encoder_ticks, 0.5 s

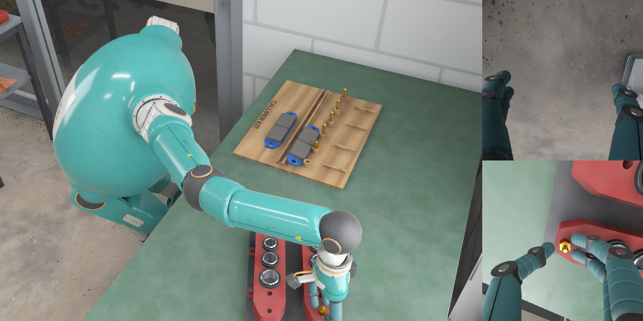R joints 91 105 -51 41 94 -104 -135, 401 -734 920, 0 0 -100, -15 99 0, 21, tips 0 -19 145, 12 19 147, -12 19 146. L joints 11 37 -45 66 -164 26 -46, 85 354 217, 0 0 -100, 0 -100 0, 126, tips 0 75 145, 12 -74 147, -12 -74 147. Torso joints 309. Base. Camera 191 -1252 1812, 7 73 -68, 100 -10 0
3083,3245,1472,2514,3117,861,510,21,0,-19,145,12,19,147,-12,19,146,2174,2474,1534,2796,181,2348,1524,126,0,75,145,12,-74,147,-12,-74,147,309,0,0,2048

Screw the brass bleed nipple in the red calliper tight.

3073,3252,1472,2526,3125,868,574,7,0,-11,145,12,10,147,-12,13,146,2174,2474,1534,2796,181,2348,1524,126,0,75,145,12,-74,147,-12,-74,147,309,0,0,2048
